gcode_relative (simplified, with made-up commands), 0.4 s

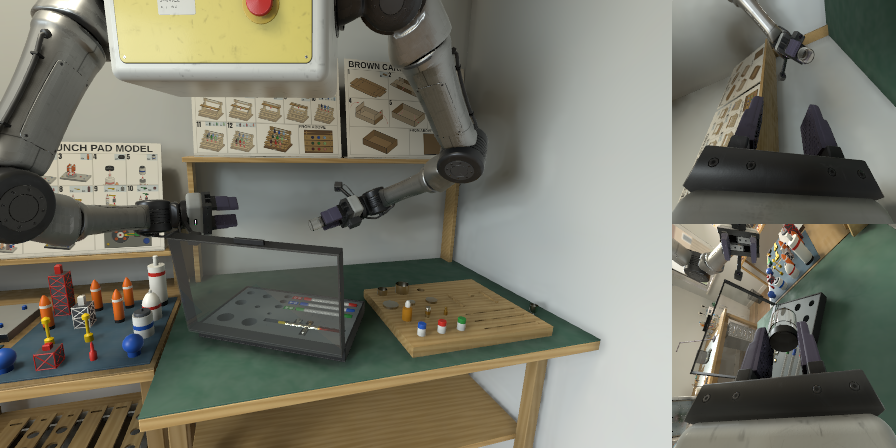R 395 -102 216, -46 85 -28, 77 22 -61, 31. L 254 120 260, 48 -88 0, 47 26 -85, 47. Base. Camera -562 -199 422, 97 7 -22, 7 -100 2

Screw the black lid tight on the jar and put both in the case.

T1 G91 G1 X-36.9 Y56.6 Z22.1 A20.9 B-23.7 C2.1 S21.8
